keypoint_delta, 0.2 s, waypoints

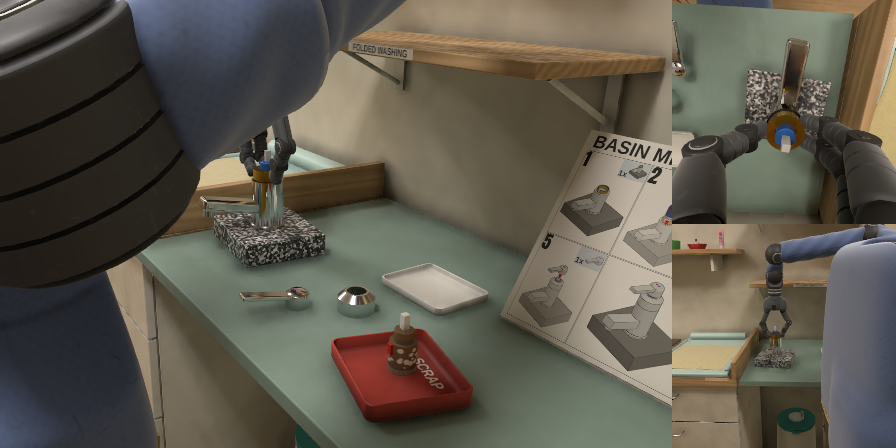R -112 289 1096, -1 100 0, -55 0 83, 39, tips 0 -32 176, 15 29 177, -15 31 178. Camera 439, 1 34 94, 100 -3 0

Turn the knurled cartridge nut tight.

R503504502478500507520500494t500525491i500480494m500478493
